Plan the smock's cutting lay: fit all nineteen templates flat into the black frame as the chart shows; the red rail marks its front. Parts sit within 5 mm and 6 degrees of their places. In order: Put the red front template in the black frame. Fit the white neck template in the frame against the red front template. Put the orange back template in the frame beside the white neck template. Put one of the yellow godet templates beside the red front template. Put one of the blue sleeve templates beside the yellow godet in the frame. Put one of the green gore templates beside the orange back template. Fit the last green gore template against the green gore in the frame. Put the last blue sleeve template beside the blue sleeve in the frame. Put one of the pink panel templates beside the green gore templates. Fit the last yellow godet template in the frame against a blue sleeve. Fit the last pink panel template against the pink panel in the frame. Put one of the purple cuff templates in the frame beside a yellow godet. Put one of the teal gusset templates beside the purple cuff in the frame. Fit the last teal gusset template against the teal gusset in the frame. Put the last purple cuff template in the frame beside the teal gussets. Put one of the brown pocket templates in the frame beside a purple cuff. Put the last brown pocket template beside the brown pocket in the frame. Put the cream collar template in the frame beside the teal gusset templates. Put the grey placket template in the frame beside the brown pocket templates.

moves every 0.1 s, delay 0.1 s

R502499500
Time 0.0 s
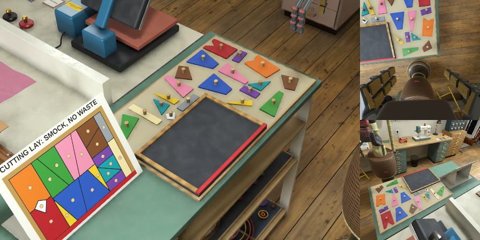C544 R601751627500600501569500572132e667656550

B503504500
B509515500
R499498499 B517529499
B524541499
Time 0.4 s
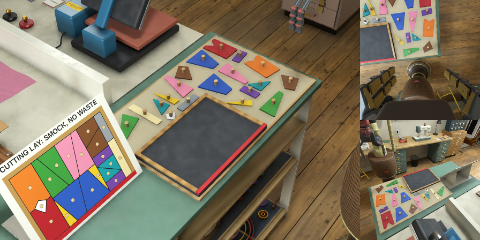C544 R599751627499600500569500572132e664656549

B528546499
B527546499
B523539499
B516526499
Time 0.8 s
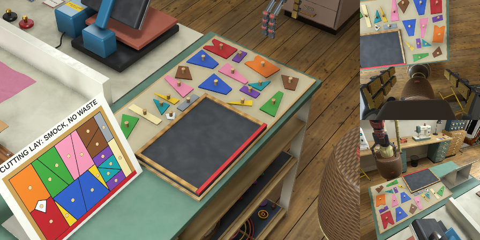C544 R575751620501600501569499572132e644656544

B507512500
hold
hold
hold
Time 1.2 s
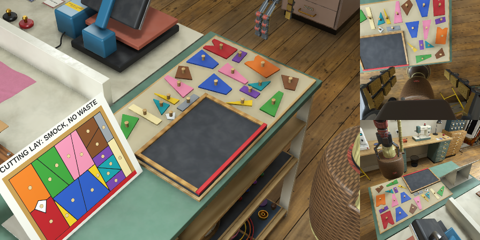C544 R573750619500600501570500572132e638656541

hold
R493504511500501500460
R490509525500502500460
R486515538500503500460
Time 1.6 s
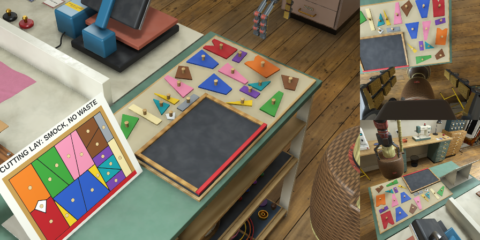C544 R570751622500600501570500571132e636657543

R482520546500505500500
R480522549501507501500
R480522548501508501460
R480522547501508501460
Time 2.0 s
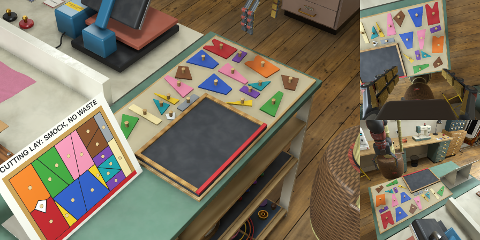C544 R563760641500600499576500566118e625662559

R480523547501508500460
R480525547502508500460
R480527547502508501460
R480528546501508501460
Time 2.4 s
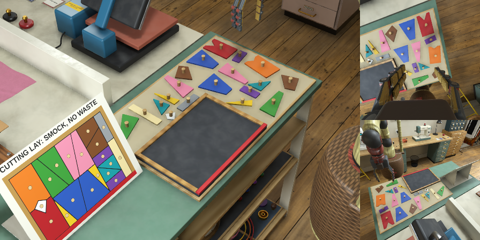C544 R554770661501600499583500556081e613671577

R481529545501508501460
R481530544502508501460
R482532543502508501467
R482534541501509501500
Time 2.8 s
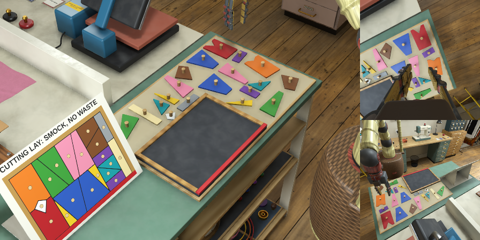C544 R546783680501600499589500546045e604686594

R483538539501509500500
R484541536501508500500
R485544532502508501500
R489545525502507501500
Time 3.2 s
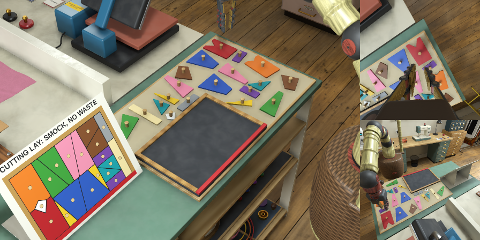C544 R540799697501600499593499536025e595706609

R492545518502506501500
R496537510501504501500
R498527504501503501500
R500513500
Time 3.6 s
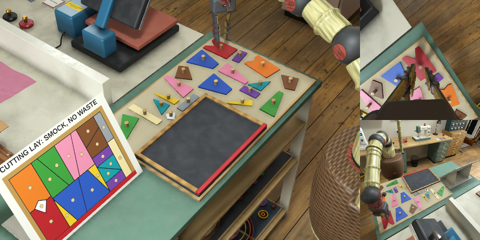C544 R537817704501600499596500528025e591723617

hold
hold
hold
hold
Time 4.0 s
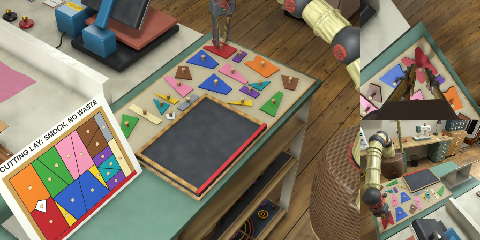C544 R537819704500600500596500527025e591725617

hold
R501497498
R501496497
hold
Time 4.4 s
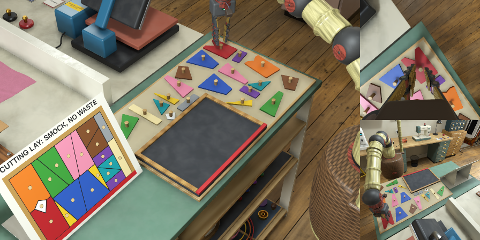C544 R537819704500600500596500527025e591725617

hold
hold
R502506498
R503513498
R503515498
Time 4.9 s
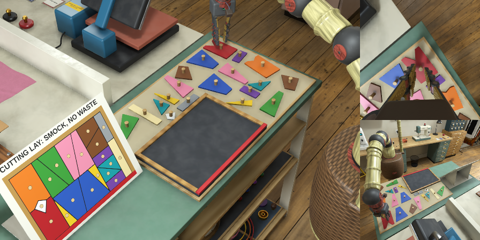C544 R537820704500600500596500527025e591724617

R501511499
R501505498
hold
R501497498
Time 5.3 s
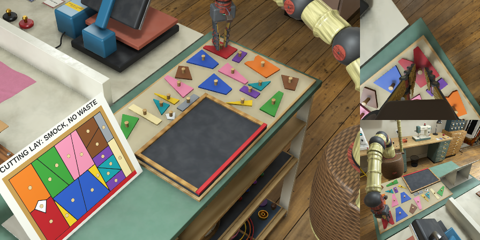C544 R537826704500600500596500527025e591727618

R501498498501500500475
hold
R500498499500500500500
hold
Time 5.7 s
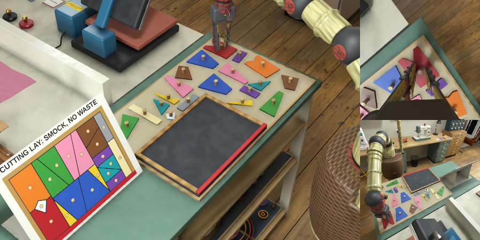C544 R537826704500600501596500527025e591726617

hold
R501498498
hold
hold
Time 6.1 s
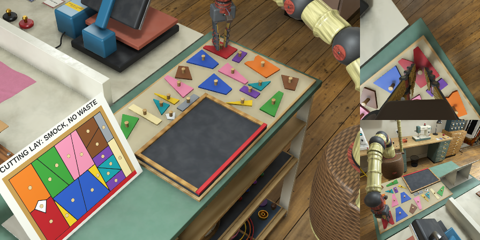C544 R537826704500600500596500527024e591727618

hold
hold
hold
hold
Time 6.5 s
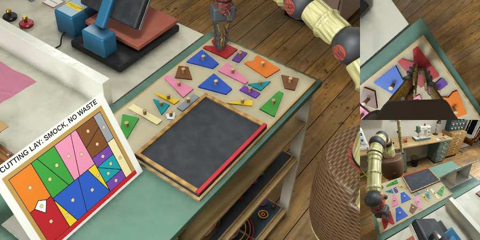C544 R537826704500600500596500527013e591727618

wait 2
R501484498
R500469495
R497460482
R495465464
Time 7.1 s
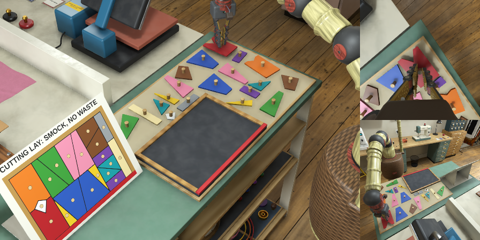C544 R537820704500600500596500527012e592723617

R492477449
R490488442
R490497440
R490498441
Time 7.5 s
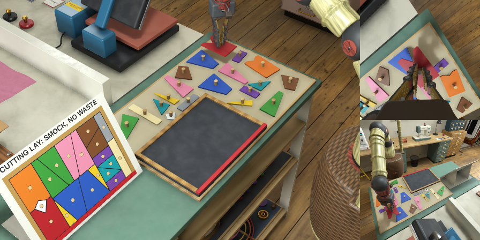C544 R534811686500600501596500527012e592706605

R490498441
R490498440
R491497440
R491498441
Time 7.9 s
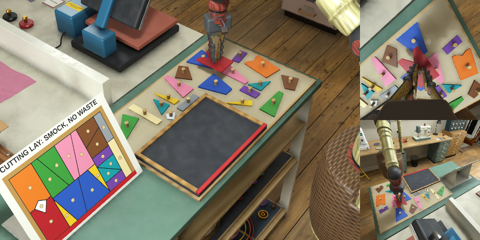C544 R528811661500600501596500527012e591694591

R491498441
R491499441
R491498441
R492498442499501500500
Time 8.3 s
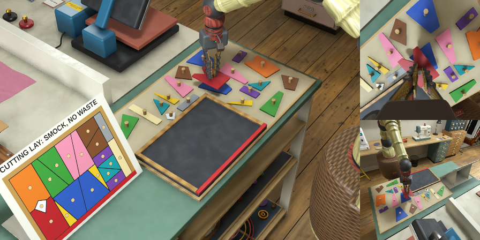C544 R523811637500600501596500527012e591687578

R492498442
R492498441
R491497441
R491498442
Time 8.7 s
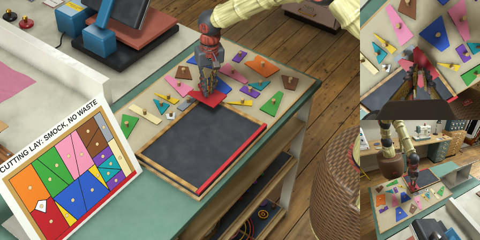C544 R519811613500600501596500527012e591681566

R491499442
R491499442
R491497441499500500500
R491498441
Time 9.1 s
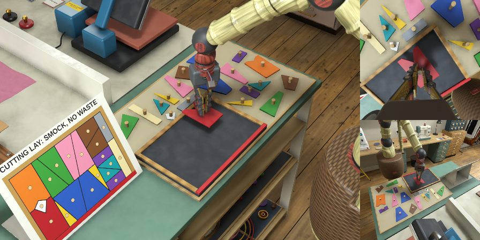C544 R514811589500600501596500527012e590679554

R491498441
R492498441
R492498442
R491499442
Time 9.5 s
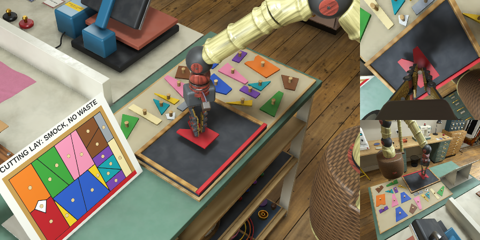C544 R509811564500600501596499527012e589677544

R491501444
R492504449
R495507462
R497510476
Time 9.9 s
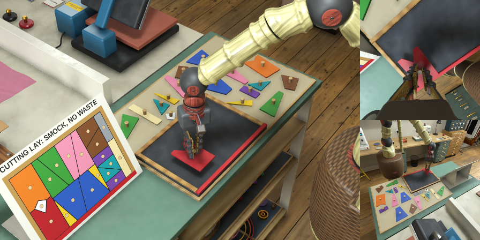C544 R504812542500600501596499527012e586678534

R500507489
R501502497
hold
hold
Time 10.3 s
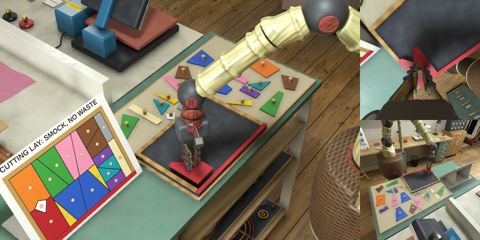C544 R503815535500600500596500527012e584680532

hold
hold
R501498501
hold
R502498501
